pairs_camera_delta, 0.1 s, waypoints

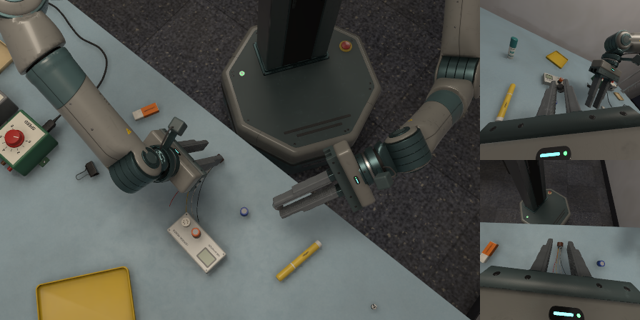R -67 -15 1101, 44 -11 89, 67 70 -24, 36. L 84 91 994, -88 42 21, -47 -78 -40, 17. Camera 1122, -1 -32 -95

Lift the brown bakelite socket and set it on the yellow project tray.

R: position x=+2 y=+1 z=+3 rotation rx=-0.1 ry=-0.3 rz=-0.4 | L: position x=+87 y=+54 z=-48 rotation rx=+15.1 ry=-9.0 rz=-8.5 grip=-17
